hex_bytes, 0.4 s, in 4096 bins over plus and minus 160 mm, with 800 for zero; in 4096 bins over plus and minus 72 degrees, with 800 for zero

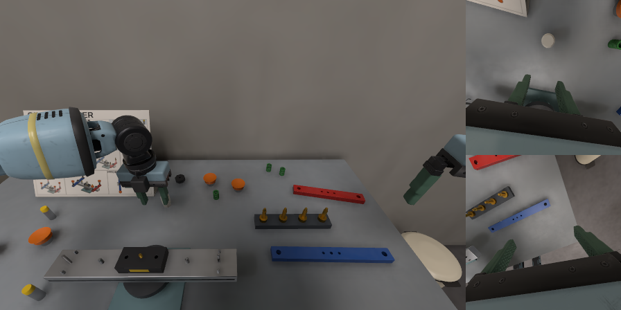R 383 270 214, -1 100 0, 98 1 -21, 110. L -218 422 345, 0 100 -1, 100 0 1, 48. Base. Camera 533, 0 61 79, 100 0 0

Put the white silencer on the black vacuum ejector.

800800800800800800000AE27A49627F38017F790A800800800
